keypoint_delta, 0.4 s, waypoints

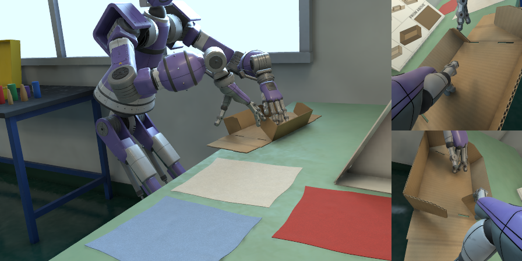R 91 357 1347, -23 97 -10, 90 25 37, 96, tips 15 -6 124, 20 150 79, 6 159 94, -13 128 111. L 248 406 1565, -1 100 6, -29 -6 96, 0, tips 55 -104 74, 19 -105 124, 4 -107 126, -15 -130 113. Base. Camera 1228, -2 27 96, 100 8 0

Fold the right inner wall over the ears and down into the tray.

R456476473513507494508497509t500500500i500500500m498492510r500500500 L501512499495497511495499511t500500500i500499500m501507500r500500500 B500500500
